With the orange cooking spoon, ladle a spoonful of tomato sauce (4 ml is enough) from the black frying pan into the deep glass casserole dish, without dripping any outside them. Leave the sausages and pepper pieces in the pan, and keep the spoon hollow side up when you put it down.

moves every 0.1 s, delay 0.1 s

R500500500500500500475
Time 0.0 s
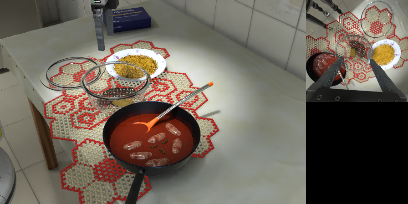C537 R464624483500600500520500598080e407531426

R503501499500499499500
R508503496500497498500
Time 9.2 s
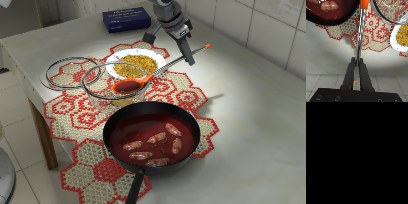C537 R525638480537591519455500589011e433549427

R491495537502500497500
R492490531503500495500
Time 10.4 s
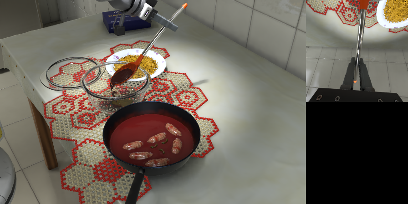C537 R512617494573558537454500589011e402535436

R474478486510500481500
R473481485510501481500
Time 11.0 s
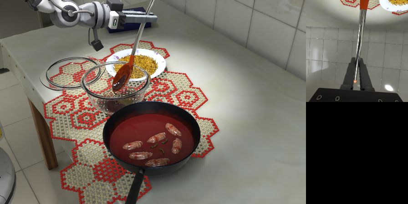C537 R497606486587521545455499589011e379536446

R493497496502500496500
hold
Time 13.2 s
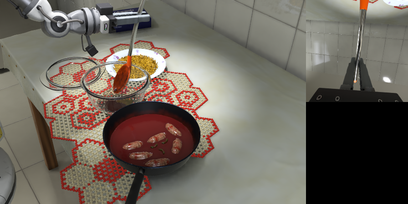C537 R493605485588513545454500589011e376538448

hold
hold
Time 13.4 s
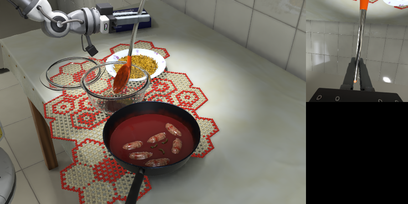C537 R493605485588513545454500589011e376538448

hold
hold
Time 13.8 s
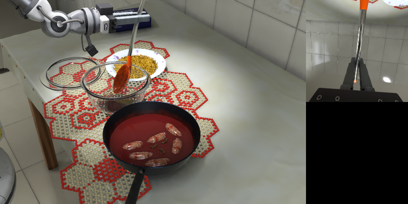C537 R493605485588513545454500589011e376538448

hold
hold
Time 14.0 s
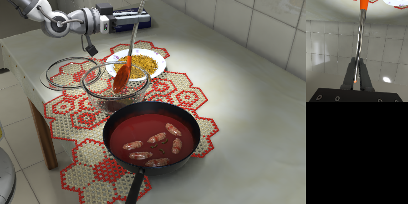C537 R493605485588513545454500589011e376538448

hold
R504501502499500502500
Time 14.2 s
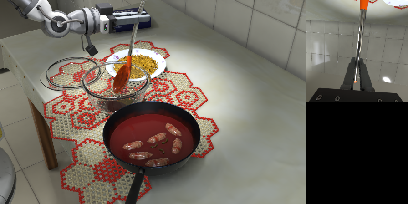C537 R493605485588513545454500589011e376538448

R508503504498500504500
R515505508496500509500
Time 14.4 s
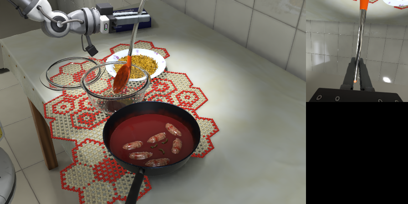C537 R494605485588513545454500589011e376538448

R521508511494500512500
R526510513492500516500
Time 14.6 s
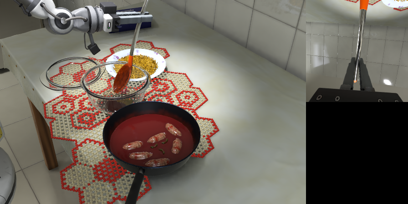C537 R496606486588518545454500589011e378537447

R528514515490500518500
R528516514490500520500
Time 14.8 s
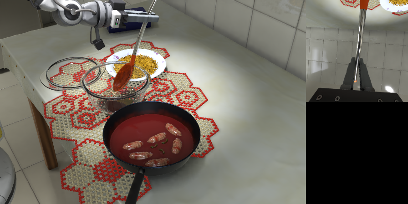C537 R501608488585528544455500589011e382536445

R527519514490500520500
R525521512490499520500
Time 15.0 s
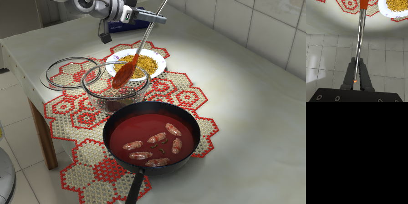C537 R506611491581542541455500589011e389535442

R522522510489499519500
R520523506490500519500
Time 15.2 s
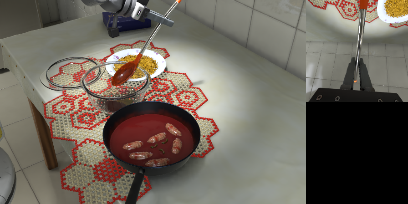C537 R511615494575554538455500589011e399535438

R517524502491500518500
R515525491492499517500
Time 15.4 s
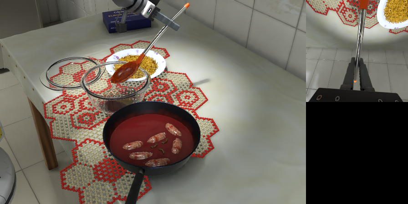C537 R515619495568565534455500589011e409536433

R515524478493499515500
R515522463494500512500
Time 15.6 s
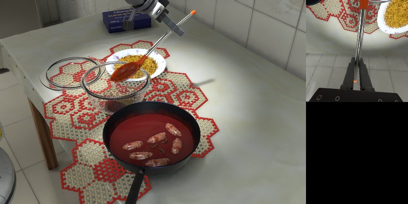C537 R518624494560574530455500589011e418539430

R515522453495500510500
R515520446496500509500
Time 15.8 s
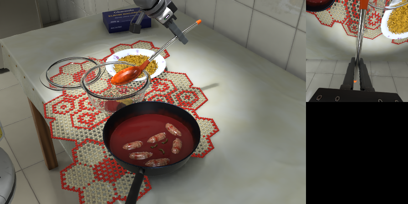C537 R521628488553580527455500589011e424541426

R514521445496500509500
R512524452496500507500
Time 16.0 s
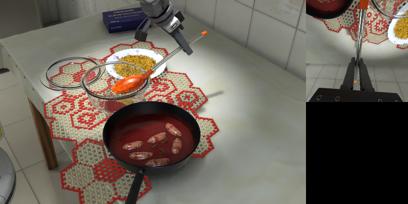C537 R524632478548584525455500589011e428542420

R509528462497500505500
R505533476499500502500
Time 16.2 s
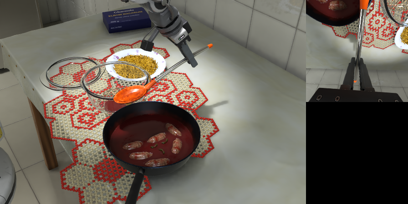C537 R526636468544587523455500589011e432543415

R503536485500500500500
R500536494501500498500
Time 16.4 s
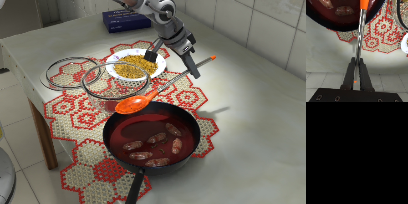C537 R528642463542588522455500589011e435545413

R500534498501500497500
R499529500
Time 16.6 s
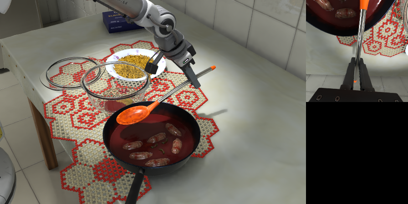C537 R528649461543587522455500589011e437547413

R500525500
R500518500
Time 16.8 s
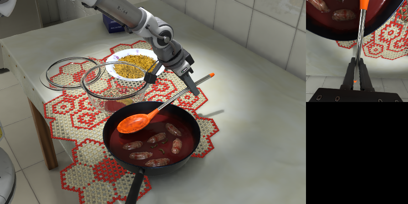C537 R528655461545586523454500589011e439549414

R500514500
R499510500
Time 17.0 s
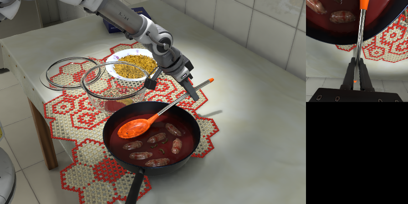C537 R528658461545586523454500589011e440551415

R500506500
hold
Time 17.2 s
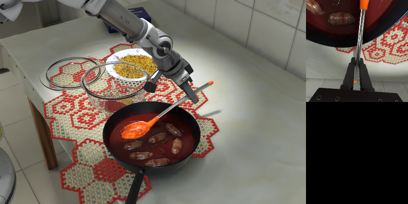C537 R528661461545586523454500589011e441552416

R500501500
R500501500501500499500
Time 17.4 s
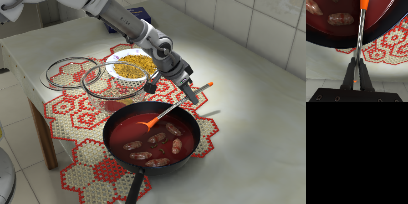C537 R528661461545587523454500589011e441552416

hold
hold
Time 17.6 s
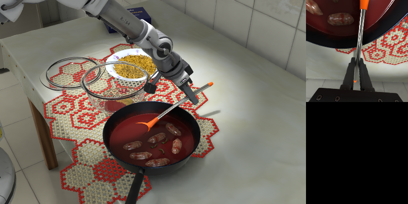C537 R528661461545586523454500589011e441552416

hold
hold
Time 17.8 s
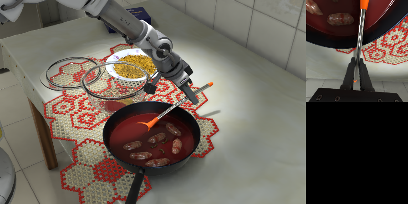C537 R528661461545586523454500589011e441552416

hold
R500501500500500500524
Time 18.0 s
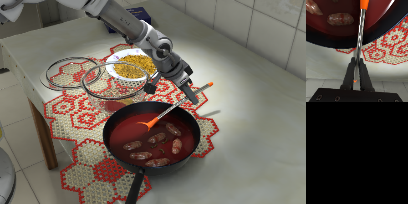C537 R528661461545586523454500589011e441552415

hold
hold
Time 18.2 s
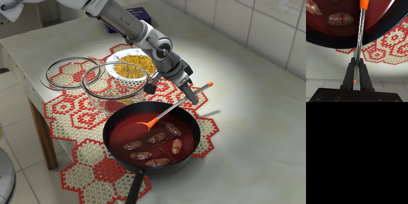C537 R528662461545586523454500589015e441552415

hold
hold
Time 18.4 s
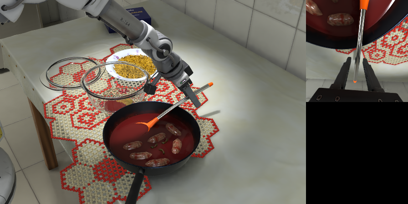C537 R528662461545586523454500589035e441552416

R499497500
R496492498
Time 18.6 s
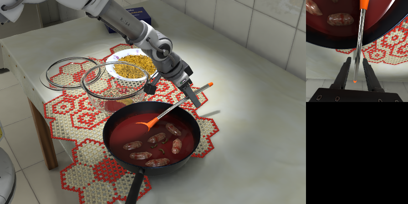C537 R528662461545586523454500589035e441552416

R492482496
R487472493500500500540
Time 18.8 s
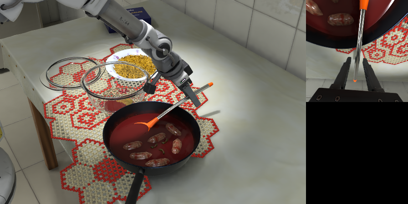C537 R527661461545586523454500589035e440551415

R484462492500500500540
R483455491500500500540
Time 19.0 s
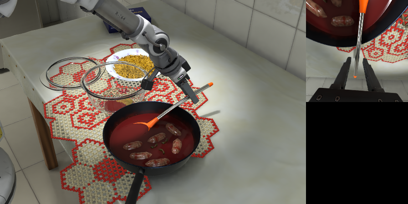C537 R525656460545586523454500589039e437547414

R484451491500500500526
R485451491
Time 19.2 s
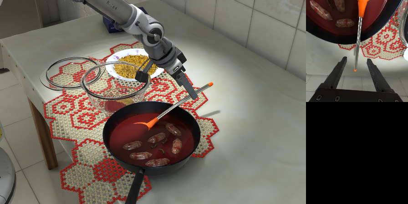C537 R522648458545586524455500589068e433542411

R488460493
R491471496
